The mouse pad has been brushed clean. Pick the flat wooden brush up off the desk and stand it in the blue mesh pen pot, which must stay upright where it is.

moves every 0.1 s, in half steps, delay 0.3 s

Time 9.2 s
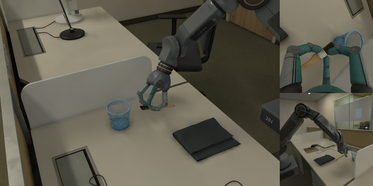C534 R501660470454579460425489565023t500477633i511506629m481511633e588558483

R466436502474510542500i499500499m506491495
R464438501477512545500
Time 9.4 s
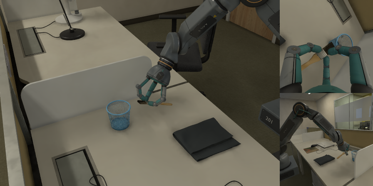C534 R498653470444567452428488568023t500477633i511507629m481511633e589557485

R461440502480516547500
R458444502485518547500
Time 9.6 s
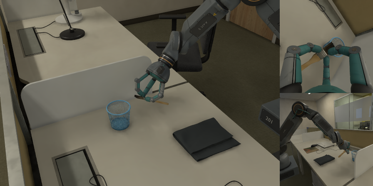C534 R495649470438559449430487570023t500477633i511506628m481511633e590557486

R454448502492520547500i500499500
R452452501495522546500
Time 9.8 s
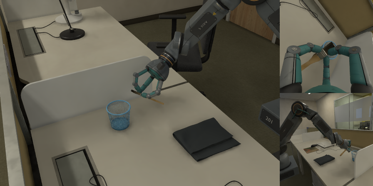C534 R491642470427545449436481575022t500477633i511507628m481511633e590557487

R449458499500526545500
R449464499504528543500
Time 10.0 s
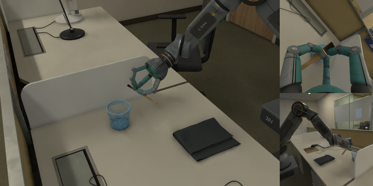C534 R488639470421537451441477578022t500477633i511506628m481511633e589558486

R446470499510530541500
R444474498511532540500
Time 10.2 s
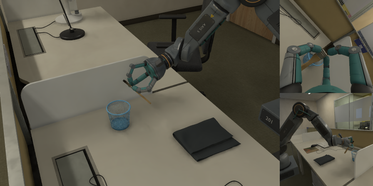C534 R483634470412523458452469582022t500477633i511506628m481511633e588559485

R447484498511530535500
R452490498513528529500
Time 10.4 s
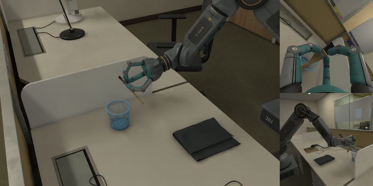C534 R478631470407514465463462585022t500477633i511506628m481511633e586560483

R462496497512524522500
R471500498509520515500
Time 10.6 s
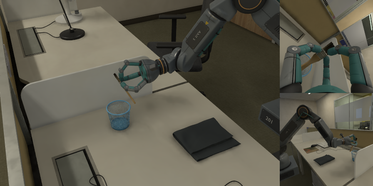C534 R474630470404506474474456586022t500477633i511506628m481511633e583563480

R482500498505512510500
hold
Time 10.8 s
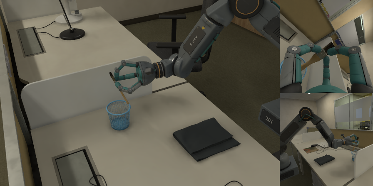C534 R470630470402501480482452586022t500477633i511506628m481511633e580566478

hold
hold
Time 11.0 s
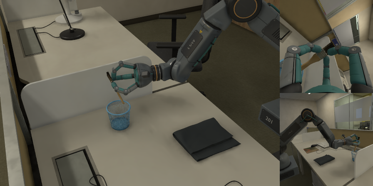C534 R469630470401499483486451586022t500477633i511506628m481511633e578568476

hold
R505516503
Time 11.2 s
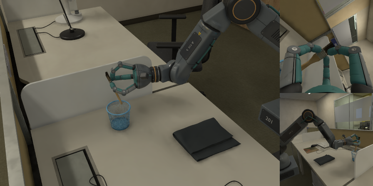C534 R468630470401498484487450586022t500477633i511506628m481511633e578568476

R510534504
R511558505
R511572505
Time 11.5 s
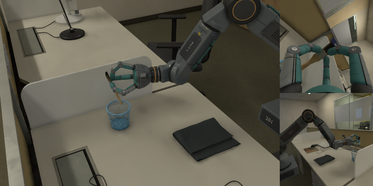C534 R468630470401498484487450586022t500477633i511506628m481511633e578568476

R508578505499500502500
R507574504
